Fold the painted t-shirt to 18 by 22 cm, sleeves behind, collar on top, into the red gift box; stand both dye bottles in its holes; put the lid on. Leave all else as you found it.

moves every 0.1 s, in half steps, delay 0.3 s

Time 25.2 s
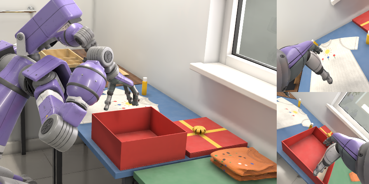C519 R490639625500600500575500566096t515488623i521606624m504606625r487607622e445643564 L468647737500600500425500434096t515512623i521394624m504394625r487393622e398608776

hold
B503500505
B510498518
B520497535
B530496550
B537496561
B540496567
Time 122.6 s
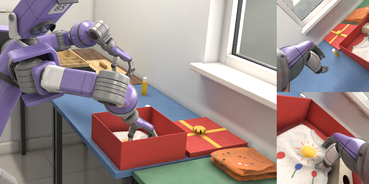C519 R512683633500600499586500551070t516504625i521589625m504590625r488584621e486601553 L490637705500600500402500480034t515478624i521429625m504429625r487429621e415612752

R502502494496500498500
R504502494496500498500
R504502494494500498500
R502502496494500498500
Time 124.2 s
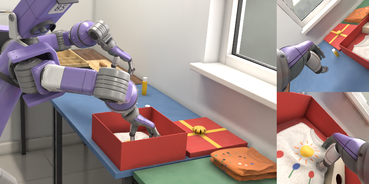C519 R513679630504599491586501551044t516522624i521579625m504584625r488584621e485598553 L490637705500600500402500480034t515478624i521429625m504429625r487429621e415611752

R500456506500496508500
R502476504
hold
hold
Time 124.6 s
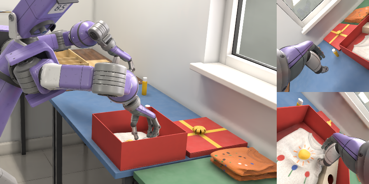C519 R513669631500600491585504553055t515513624i521582625m504583625r488584621e484593551 L490637705500600500402500480034t515478624i521429625m504429625r487429621e415611752

R500500500
Rt500497500i499504501m500494498r500499500
Rt500491501i497511501m500475487r500484495
Rt500484500i495517500m501464469r501465479
Rt500483499i495516498m502469456r502460456
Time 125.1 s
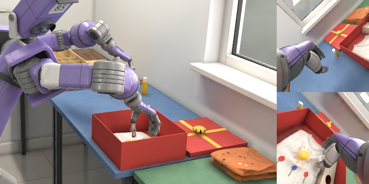C519 R513668631500600491585505553060t515509624i521585625m504583625r488584621e483592551 L490637705500600500402500480034t515478624i521429625m504429625r487429621e415611752

Rt501488498m502484465r502473455
hold
Rm500499494
Ri500501500m500500497r500500495
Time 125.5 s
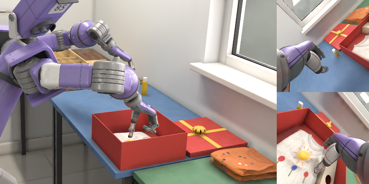C519 R513668631500600491585505553069t515490624i516604624m506544581r489541580e483593551 L490637705500600500402500480034t515478624i521429625m504429625r487429621e415611752

R500500502t500503501i500497501r500501496 L500500504
R498498514502502500500t500509501i500491501 L496500514
R496498526506504502500t500511501i500488501 L492500528
R494496536508504502500t500512500i500488500 L490500538
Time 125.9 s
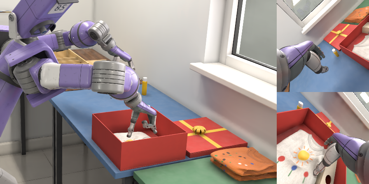C519 R513668631500600491585505553070t515489623i515604624m506543574r490540567e484592551 L490637705500600500402500480034t515478624i521429625m504429625r487429621e414611752

R492496540510506502500t500506500i499500500 L490500542
R490498544510508502500t500514501i500487501m500500499r500500499 L490500544
R490500548510508502500t500503500i500497500m500500501r500501500 L488500544
R488500550512506502500t499502500i500498500m500500501r500500501 L488500542
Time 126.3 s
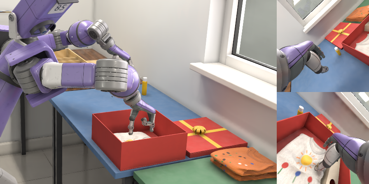C519 R512668638499600496586503550050t516502624i515591625m506543574r490540566e486592556 L488637712500600500402500480034t515478624i521429625m504429625r487429621e409612754

R486500550512506502500t500504499i500499499m500500501r500500501 L490500538
R484500550510508502500t501522498i502480498m500500497r500500498 L490500534
R484504550508508502500t500499500i500501500m500500499r500500499 L492500530
R484508550506506502500 L492500528
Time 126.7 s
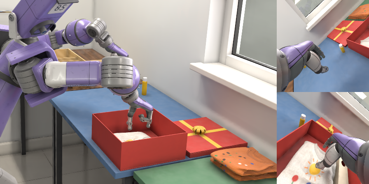C519 R509667648497600504589501546042t515508625i515587626m506543575r490540567e490592564 L486637721500600500402500480034t515478624i521429625m504429625r487429621e402612757

R484512548506504504500t499487500i499512500m500500502r500500501 L492500522
R484512542506504504500m500500501e512516542 L494500518
R484514538504506502500e510518538 L496500516e484494504
R488514532504506502500 L496500512
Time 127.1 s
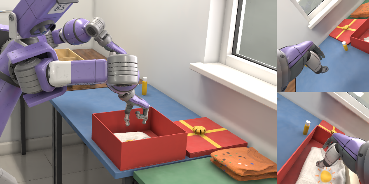C519 R506669659495599509591501542042t515508625i515587626m506543574r490540566e494593574 L484637727500600500402500480034t515478624i521429625m504429625r487429621e397612758

R490510526 L498498508
R494508514
L500500500
hold
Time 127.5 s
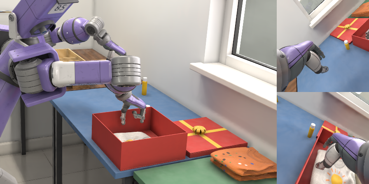C519 R503672666494599512592501539044t515507624i515587625m506543574r490540566e496596581 L483637730500600500402500480034t515478624i521429625m504429625r487429621e395611758

hold
R496508502500498500500
R492516504500494500500
R490524506500492500500
R492526506502492498500
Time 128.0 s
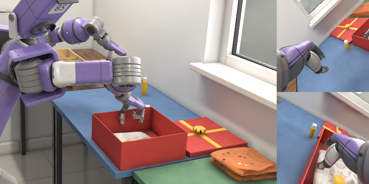C519 R503672667494599512592501539044t515507624i515587625m506543574r490540566e496596582 L483637730500600500402500480034t515478624i521429625m504429625r487429621e395611758

R492530504502492498500
R496530500500492500500
R498532500
R500530500
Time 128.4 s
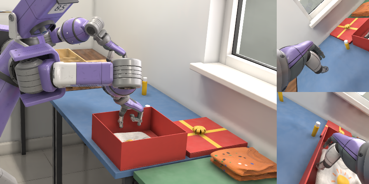C519 R501677668494599512590500544044t515507624i515587625m506543574r490540566e496600583 L483637730500600500402500480034t515478624i521429625m504429625r487429621e395611758

R498526500
R500522500
R502512498
R502504494500502498500
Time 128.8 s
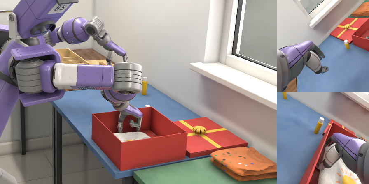C519 R501683668493599512589500546044t515507624i515587625m506543574r490540566e497603584 L483637730500600500402500480034t515478624i521429625m504429625r487429621e395611758

R504504490498504500500
R504504490498504500500
R506504488498504500500
R506504488498504500500
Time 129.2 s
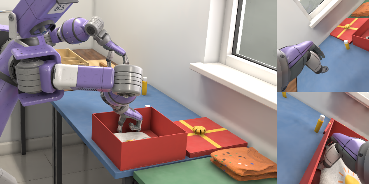C519 R501685668494599512589500546044t516507624i515587625m506543574r490540566e497604584 L483637730500600500402500480034t515478624i521429625m504429625r487429621e395611758

R506504486498504500500
R506504486498504500500
R506504486498506500500
R506504488t498499500i499499500
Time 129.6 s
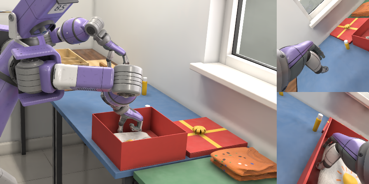C519 R502685666494599511590500543044t516506624i516588625m506543574r490540566e497604583 L483637730500600500402500480034t515478624i521429625m504429625r487429621e395611758

R506502488498504500500
R506502486498504500500
R506502488498504500500
R506504488498504500500
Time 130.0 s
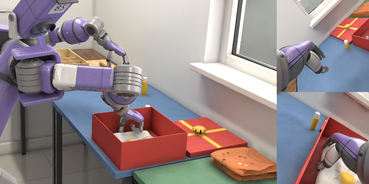C519 R503685664495599511591500541045t516506624i515587625m506543574r490540566e496604581 L483637730500600500402500480034t515478624i521429625m504429625r487429621e395611758

R504504490498504500500t499501501i499500500
R504502490498504502500
hold
R502504494498502500500t499500500i500498500
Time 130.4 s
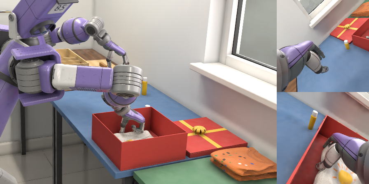C519 R504685662496599510592500539045t515505624i515587625m506543574r490540566e496604580 L483637730500600500402500480034t515478624i521429625m504429625r487429621e395611758

R500504496t501509500i501489500m500500498r500500499
Rt501520498i502479498m500500497r500500497
Rt502528496i503472496m500500497
Rt501524496i502478496m500500497r500500497
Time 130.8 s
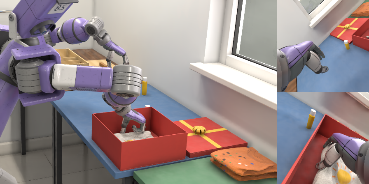C519 R505685661496599510593501537044t515506625i515587625m506543574r490540566e496603580 L483637730500600500402500480034t515478624i521429625m504429625r487429621e395611758

Rt500512498i500491499m500500497r500500497
Rt499497501i498504502m500500497
Rt499490502i498510503m500500497r500500497
Rt499492502i498507502r500501499
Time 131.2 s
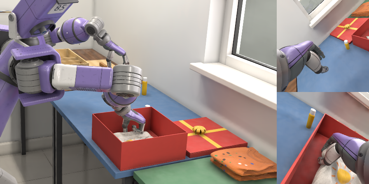C519 R504686660495599509593501537004t516532622i517559622m506543570r490540562e496603580 L483637730500600500402500480034t515478624i521429625m504429625r487429621e395611758

Rm500500502r500500501
Rm500500504r500500503
Ri500502501m500500504r500500504
R498500502m500500503r500500503
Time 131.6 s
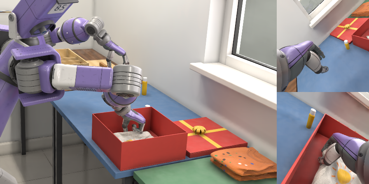C519 R504685660495599509593501537013t515526624i516564624m506543567r490541560e496603580 L483637730500600500402500480034t515478624i521429625m504429625r487429621e395611758

R494496512
R492488518500498500500
R494480516500496500500m500500501 L500500502
R494472510498494498500r500500501
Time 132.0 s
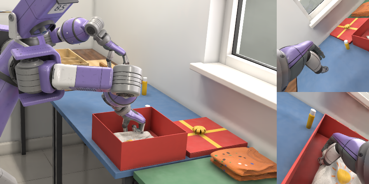C519 R504685661495599509593501537014t515525624i516565625m506543571r490541564e496603581 L483637730500600500402500480034t515478624i521429625m504429625r487429621e395611758

R496464508498494498500i500503500m500500502r500500502
R498456506498492498500t500494500i500509500
R498452504496490498500t500488500i500514500e496474488
R500450502496490500500t500484500i499517500e494472488
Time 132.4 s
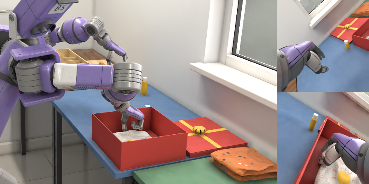C519 R503681664496600508592501540015t515525624i516566625m507543572r490541565e496599583 L483637730500600500402500480034t515478624i521429625m504429625r487429621e395611758

R502452500496492504500t500487500i499513500 Le500502500
R504452498494492506500
R506454492494492508500
R510450490494492508500
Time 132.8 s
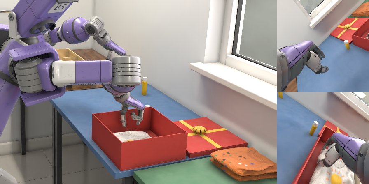C519 R503670664496600506589501546036t515512624i515583625m507543574r490541566e495593580 L483637730500600500402500480034t515478624i521429625m504429625r487429621e395611758

R512456486494492508500
R514456484494492506500
R516456482494492506500
R516458480494492506500
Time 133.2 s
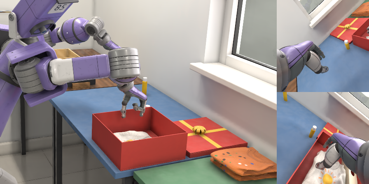C519 R504660663490600501586508551044t515506624i515587625m507543574r490541566e493586577 L483637730500600500402500480034t515478624i521429625m504429625r487429621e395611758

R518464478494492506500
R518466478494494506500
R516468478494494506500
R516472478496494506500
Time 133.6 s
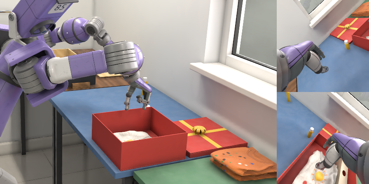C519 R507651658486599496582514555044t515506624i515587625m507543574r490541566e490582572 L483637730500600500402500480034t515478624i521429625m504429625r487429621e395611758

R514476478496496504500
R512482484496498502500
R506490492498498502500
hold
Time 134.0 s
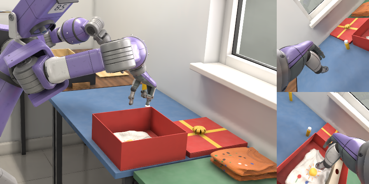C519 R510645653482598492579519558044t515506624i515587625m507543574r490541566e488580568 L483637730500600500402500480034t515478624i521429625m504429625r487429621e395611758

hold
hold
B501502500
B504507501
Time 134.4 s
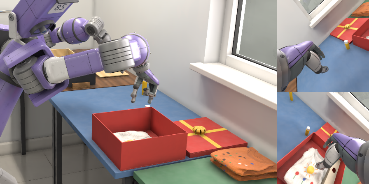C519 R511643652481598491578521559044t515506624i515587625m507543574r490541566e488580568 L483637730500600500402500480034t515478624i521429625m504429625r487429621e395611758

B507513502
B510519503
B512524504
B515528504
B517531505
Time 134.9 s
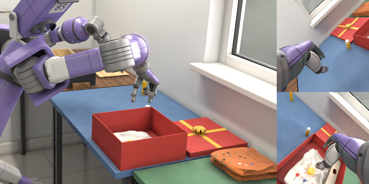C519 R511643656481598491578521559044t515506624i515587625m507543574r490541566e489580574 L483637734500600500402500479034t515478624i521429625m504429625r487429621e395611764

B518534505
B519536505
R500500500 B520537505
B520538506
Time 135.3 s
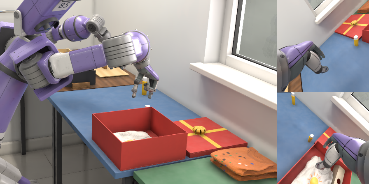C519 R512643672481598490577521560044t515506624i515587625m507543574r490541566e490580590 L482637749500600500402500478034t515478624i521429625m504429625r487429621e394611778

B518535506
B517534505
B516531505
B514526504
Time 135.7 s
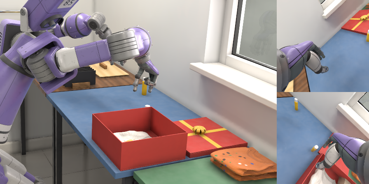C519 R513643692482598490576521561044t515506624i515587625m507543574r490541566e492580609 L482637769500600500403500476034t515478624i521429625m504429625r487429621e393611796

B512522504
B509516502
B506511502
hold
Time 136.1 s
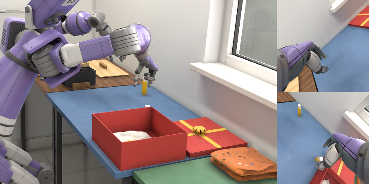C519 R513643707482598490575521562044t515506624i515587625m507543574r490541566e493580623 L481637784500600500403500475034t515478624i521429625m504429625r487429621e391611809

hold
hold
hold
Rt500496501i502505501m499501509
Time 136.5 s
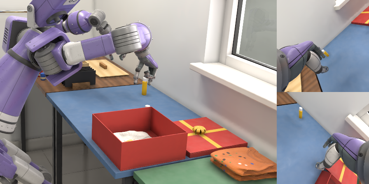C519 R513643713482598489575521563044t515506624i515587625m507543574r490541566e494580627 L480637789500600500403500475034t515478624i521429625m504429625r487429621e391611813

Rt500490501i505511501m498508529
Rt500485500i506515499m499535546
Rt500486498i507512498m500557540
Rm501552521
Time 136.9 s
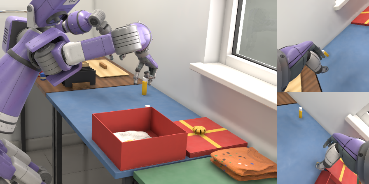C519 R513643712482598490575521563048t515504625i516591626m506543579r490541566e494580627 L480637789500600500403500475034t515478624i521429625m504429625r487429621e391611812

Rm502529503
Ri501501500m501512500
Ri500501500m501505500
hold
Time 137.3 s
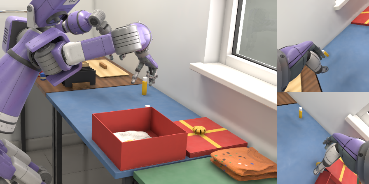C519 R513643712482598490575521563096t515489623i523605624m505599626r490541566e494580627 L480637789500600500403500475034t515478624i521429625m504429625r487429621e391611812

Li500498500
Lt500507501i501491502m500495501r500504499
Lt500519502i501479502m501484502r501520487
Lt500528499i502474500m502473501r502532465
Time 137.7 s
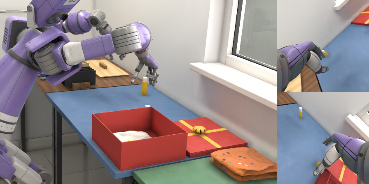C519 R513643712482598490575521563096t515488623i524606624m507606626r490541566e494580627 L480637789500600500403500475034t515478624i521429625m504429625r487429621e391611812

Lt500527497i502478498m502472499r503526456
Li501485497m501480498r501510462
Li501493498r501500479
Lr500499491
